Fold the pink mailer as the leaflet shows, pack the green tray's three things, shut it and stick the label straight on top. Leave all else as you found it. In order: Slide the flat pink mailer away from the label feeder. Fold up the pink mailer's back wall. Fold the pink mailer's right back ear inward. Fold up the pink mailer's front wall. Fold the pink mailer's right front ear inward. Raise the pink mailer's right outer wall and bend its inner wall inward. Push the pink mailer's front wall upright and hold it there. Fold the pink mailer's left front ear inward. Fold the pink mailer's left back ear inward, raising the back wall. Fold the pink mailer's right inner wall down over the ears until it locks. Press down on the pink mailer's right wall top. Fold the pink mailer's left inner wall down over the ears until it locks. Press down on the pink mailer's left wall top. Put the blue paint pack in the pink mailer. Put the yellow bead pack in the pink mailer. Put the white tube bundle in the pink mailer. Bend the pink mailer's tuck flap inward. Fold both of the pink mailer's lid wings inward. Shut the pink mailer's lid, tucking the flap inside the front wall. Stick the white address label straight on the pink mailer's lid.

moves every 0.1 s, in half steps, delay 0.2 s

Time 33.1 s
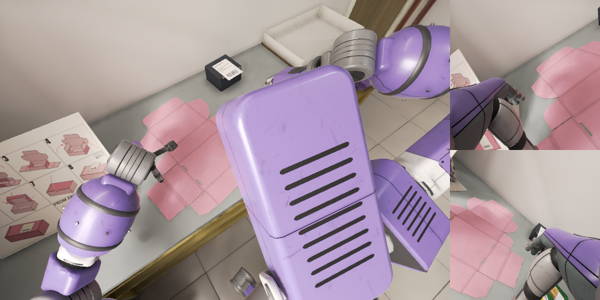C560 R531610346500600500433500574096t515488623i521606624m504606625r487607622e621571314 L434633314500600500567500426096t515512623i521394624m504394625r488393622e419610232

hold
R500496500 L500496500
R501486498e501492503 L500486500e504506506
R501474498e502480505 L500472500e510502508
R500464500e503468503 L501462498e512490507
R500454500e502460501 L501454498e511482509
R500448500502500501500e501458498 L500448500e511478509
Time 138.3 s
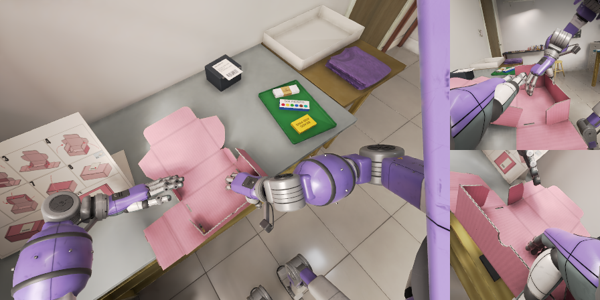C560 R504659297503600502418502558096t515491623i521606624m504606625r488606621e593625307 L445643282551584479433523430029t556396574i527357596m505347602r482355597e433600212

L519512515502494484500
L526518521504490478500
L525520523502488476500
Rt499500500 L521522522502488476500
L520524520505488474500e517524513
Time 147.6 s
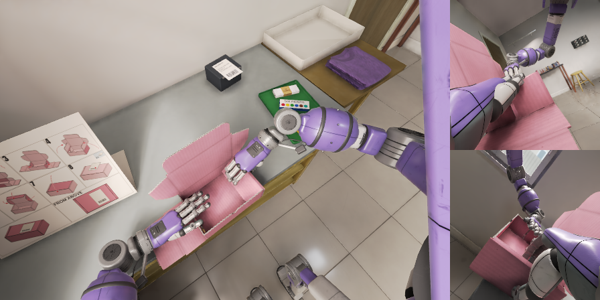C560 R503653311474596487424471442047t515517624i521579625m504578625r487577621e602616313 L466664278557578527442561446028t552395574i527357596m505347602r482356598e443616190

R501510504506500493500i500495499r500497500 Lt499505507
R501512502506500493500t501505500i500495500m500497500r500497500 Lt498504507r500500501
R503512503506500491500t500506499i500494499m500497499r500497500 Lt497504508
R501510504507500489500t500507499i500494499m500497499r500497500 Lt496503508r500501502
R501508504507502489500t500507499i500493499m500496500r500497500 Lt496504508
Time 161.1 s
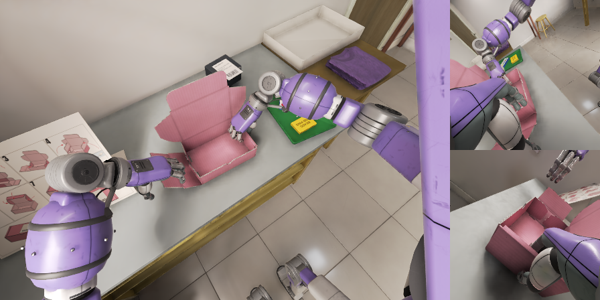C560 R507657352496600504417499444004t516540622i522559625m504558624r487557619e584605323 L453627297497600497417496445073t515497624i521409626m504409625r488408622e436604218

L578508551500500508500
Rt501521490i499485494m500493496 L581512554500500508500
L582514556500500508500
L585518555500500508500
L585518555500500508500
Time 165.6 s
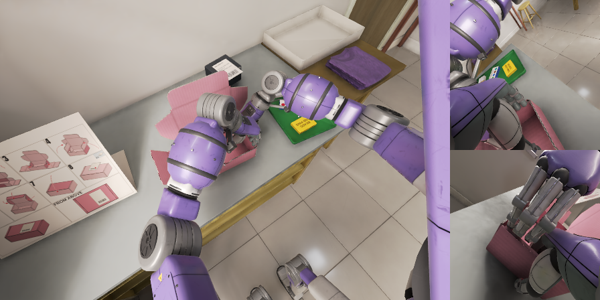C560 R507657352494600502417496444023t515528624i521565625m504566625r488566621e585606323 L504639333481598499411482457073t515497624i521410626m504409625r488408622e466605259

hold
hold
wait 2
Li501493501
R498502506
hold
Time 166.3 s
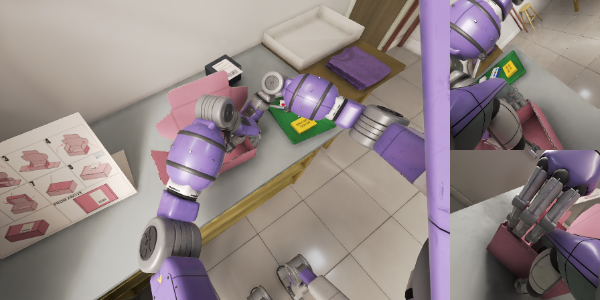C560 R507657352494600502417496444023t515528624i521565625m504566625r488566621e585606323 L504640333482598500411484457073t515497624i521410624m504409625r488408622e466605259

hold
R499502504
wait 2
L498526499
L500520500
L502510501
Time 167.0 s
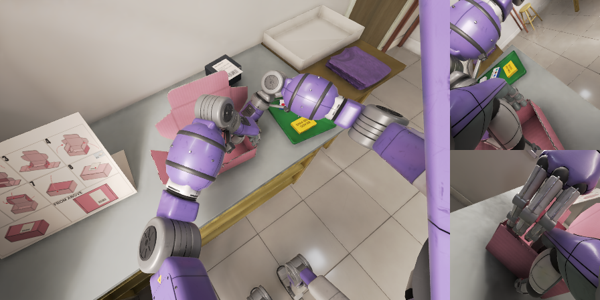C560 R507657352494600502417496444023t515528624i521565625m504566625r488566621e585606323 L504640333483598500411484457073t515497624i521410626m504409625r488408622e466605259

L502498501i500495499
L500482500i500498499
L500468500i500501499
L500474500i500505500
Li500505500
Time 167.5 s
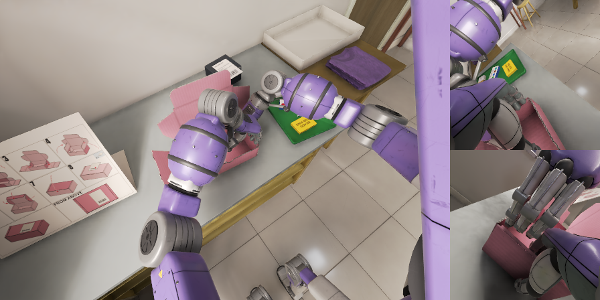C560 R507657353494600502417496444023t515528624i521565625m504566625r488566621e585606323 L504637333479598497412480457076t515497624i521403625m504409625r488408622e466603260

L500500500i500504501
hold
Rt500502500i500497500m500498500r500498500 L494498498
R502502501t500505500i500495500m500496500r500496500 L465492491501498496500
R504502501i500495500m500496500r500496500 L434488483502494492500
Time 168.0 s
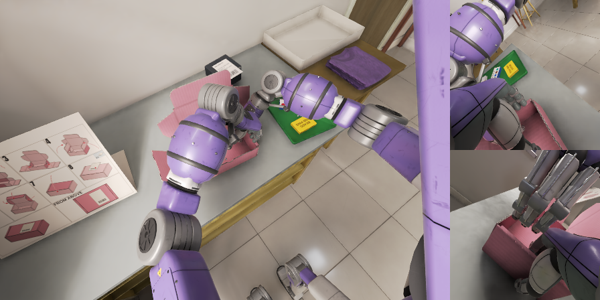C560 R507657353494600502417496444022t515528624i521565625m504566625r488566621e585606323 L504634333478598497412479457073t515497624i521409626m504409625r488408622e466601261

R503500503500498500500t500504500i500495500m500496500r500496500 L417488478503492490500e446500459
R503500503t500504500i500495500m500496500r500496500 L418486475503492490500
R505500503500498500500t500504500i500495500m500496500r500496500 L416488472503490488500
R506502502t500504500i500494500m500495500r500495500 L413490467506490485500
Rt500499500i500500499m500495500r500495500 L414490465508490486500
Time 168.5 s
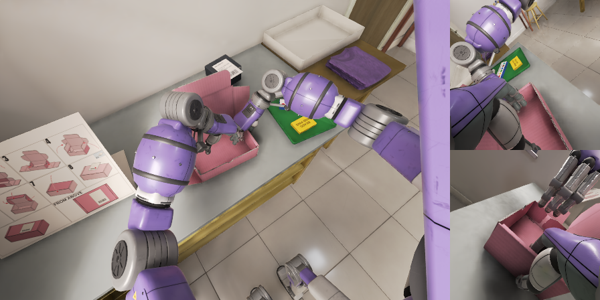C560 R508657353494600502418496443010t515534624i521558626m504559625r488560621e585606323 L486631328485599498414487451073t515497624i521409626m504409625r488408622e456602253

Ri500500499m500495500r500495500 L410492464508488486500
Rm500495500r500495500 L412494465507488487500
Rt501509498i500495499m500499499r500495500 L416494466509490488500
Rt502521493i499488496m500497497r500497500 L414494465509490488500
Rt503531487i499483493m501494496r500496498 L415496468510490486500t500496500i500502500m500503500r500503500
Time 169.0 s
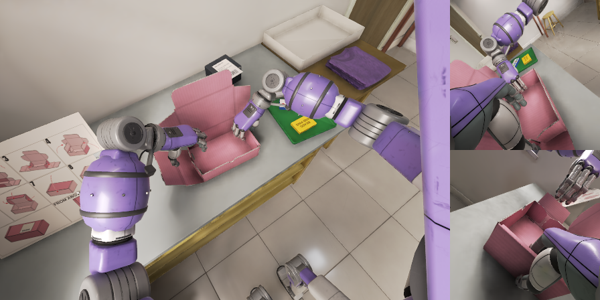C560 R508657354494600502418496443008t515533625i521557625m504553626r488552622e585606323 L463628319498600505419502442073t515497624i521409626m504409625r488408622e445604238

Rt504532485i499482492m501492496r501494497 L411508469513488483500t500490500i500507500m500508500r500508500
Ri499481492 L401522466518488478500t500494500i500511500m500511500r500511500
R500500500r501495498 L400530464521488476500t500494500m500505500r500505500
Rt501531485 L411532467520488478500t500495500i500504500m500505500r500505500
Rt500533485 L445522480514492487500i500502500
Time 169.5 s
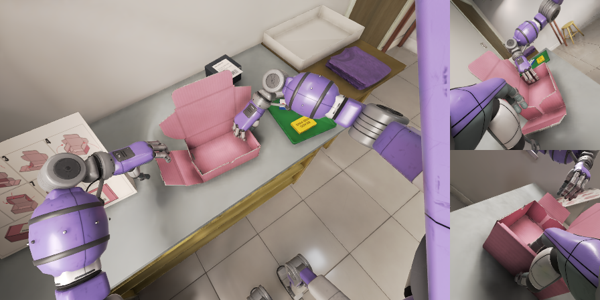C560 R508657354494600502418496443003t518535624i528554625m505553624r488551622e585606323 L439630310514597519427523436057t515490624i521418626m504418625r488418622e439606224

L481508493t500497500i500503500m500502500r500502500
Lt501490499i500507499m500504499
Lt500499500i500500499m499500500
Ri491483491m500494497r501493497 Lt500502500i500498500m500499500
hold
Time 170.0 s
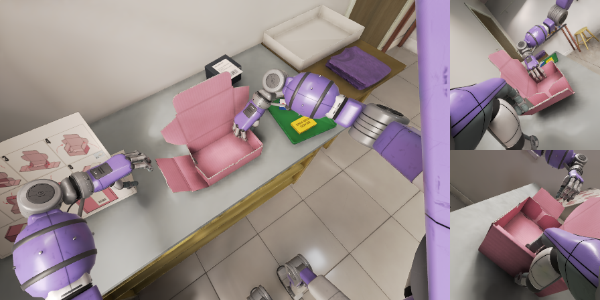C560 R509657354494600502418496443003t518534625i528553625m505553624r487552622e585606323 L429634307521594528432534435043t515481624i521425625m504422625r488420622e439608219

R501500498
hold
R501500498
hold
Rt500532485i494481490r502493497
hold
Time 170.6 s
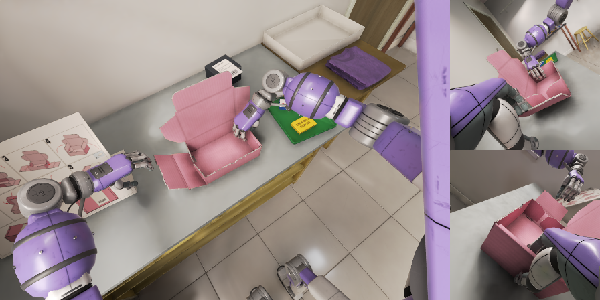C560 R509657353494600502418496443003t518535625i526554625m504553624r487551622e585606323 L429634307520594528432534435049t515485624i521421625m504421625r488420622e439608219

L502522499503498497500t500497500i500502500m500501500r500501500
R500500500 L504560493508496492500t500493500i500504500m500502500
L506576491512496487500t500498500i500501500m500501500
L506560491514496487500t500501500i500499500m500501500
L512528501511498490500
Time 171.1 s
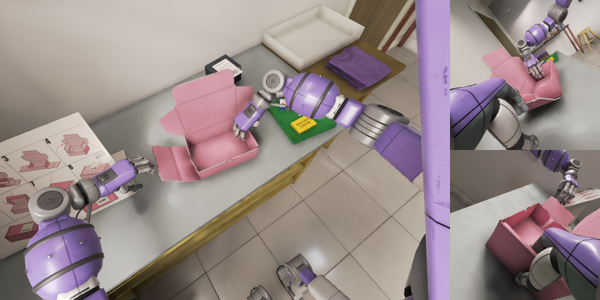C560 R509657353494600502418496443003t517536624i521555625m504553624r488549621e585606323 L430642306524592531435539435043t515481624i521424625m504422625r488421622e440611218

L524496512508504492500
L537470524506508493500e501498513
L550460531505510495500
Rt499532485i498480491r500496498 L554460532505512497500
L550466531503514497500
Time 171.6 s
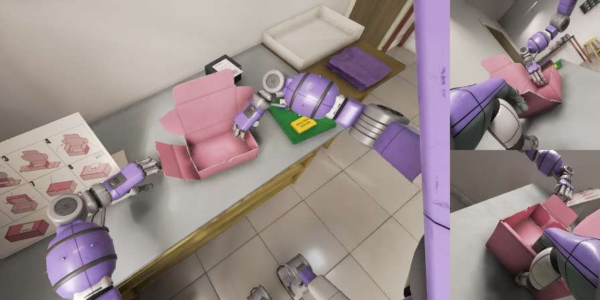C560 R509657353494600502418496443003t517536624i521555625m504553624r488549621e585606323 L437643309532587538437550440046t515483624i521422625m504422625r488421622e444616218

L544474530503514497500
Rt499531485i496479489r501494497 L546476530503514495500
L553482534503516497500m499499500
L569488547501520498500
Ri499481491 L570500547500520500500
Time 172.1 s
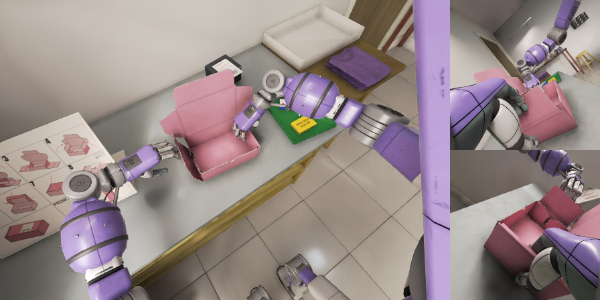C560 R509657353494600502418496443003t516535624i521555625m504553624r487550621e585606323 L450635317540584537432554451046t515483624i521422625m504423625r488421622e446615226

L553510536500518500500
L532520521500512500500
Rt500532485m500495498 L523530514m501500500
L520538511499500504500i500497500
L520544511496500507500i500496500
